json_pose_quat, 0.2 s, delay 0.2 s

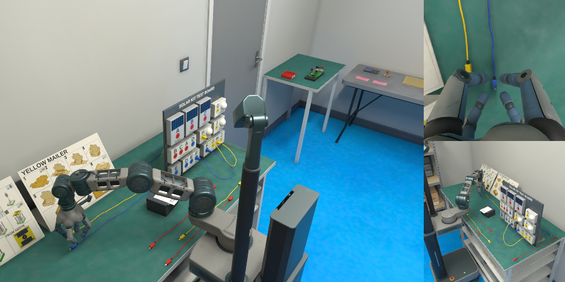R 602 386 64, 0 -1 -100, -71 71 -1, 40, tips 0 -29 157, 28 0 158, 0 30 157, -31 0 158. Base. Camera -444 914 1214, 49 -69 -53, -80 -60 4
{"arm": {"position": [0.602, 0.386, 0.064], "rotation": [0.004, 0.381, -0.924, 0.006], "gripper": 0.040, "thumb": [0.000, -0.029, 0.157], "index": [0.028, 0.000, 0.158], "middle": [0.000, 0.030, 0.157], "ring": [-0.031, 0.000, 0.158]}, "base": [0.000, 0.000, 0.000]}

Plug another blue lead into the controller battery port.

{"arm": {"position": [0.602, 0.385, 0.025], "rotation": [0.005, 0.392, -0.920, 0.006], "middle": [0.000, 0.030, 0.158], "ring": [-0.031, 0.000, 0.157]}}
